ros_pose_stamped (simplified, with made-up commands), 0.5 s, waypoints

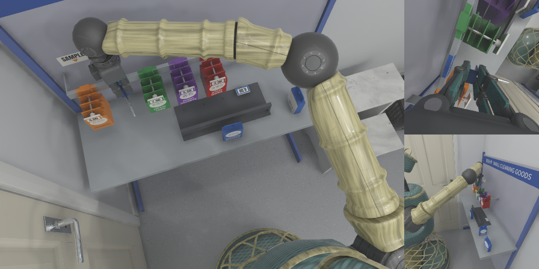R 789 203 288, -1 0 -100, -100 1 1, 19. Camera 257 143 1115, 33 -10 -94, -43 -90 -5
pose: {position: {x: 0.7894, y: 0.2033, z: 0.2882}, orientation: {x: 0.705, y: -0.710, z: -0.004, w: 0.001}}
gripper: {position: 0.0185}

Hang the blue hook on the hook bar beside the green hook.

pose: {position: {x: 0.8430, y: 0.2121, z: 0.2956}, orientation: {x: 0.655, y: -0.756, z: -0.001, w: -0.001}}
gripper: {position: 0.0148}
